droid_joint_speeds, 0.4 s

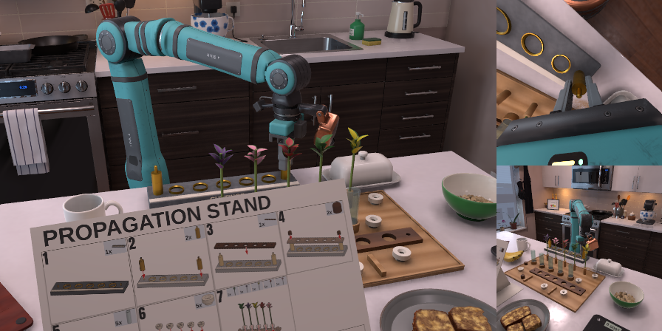R joints -47 -12 110 0 83 -8, 382 341 65, 0 0 -100, -82 58 0, 24. Camera 1488 79 582, -90 14 -42, 15 99 -1

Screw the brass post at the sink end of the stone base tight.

[0.00, 0.00, 0.00, 0.01, 0.00, 2.08, 0.85]
